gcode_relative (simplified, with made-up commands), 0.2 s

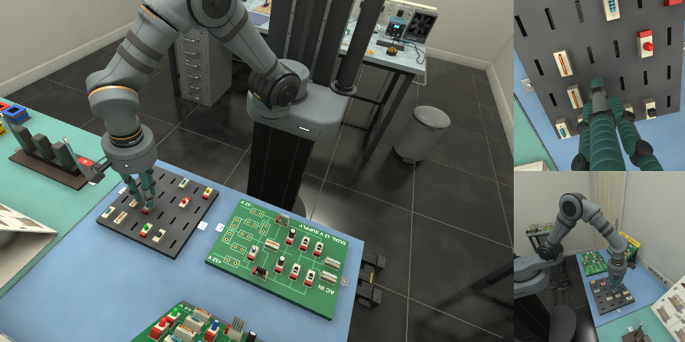R 528 -187 867, 0 0 -100, -50 87 0, 26. Base. Camera 843 193 1466, -65 -20 -73, -39 92 9

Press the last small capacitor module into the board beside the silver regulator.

G91 G1 X-0.2 Y0.2 Z-19.1
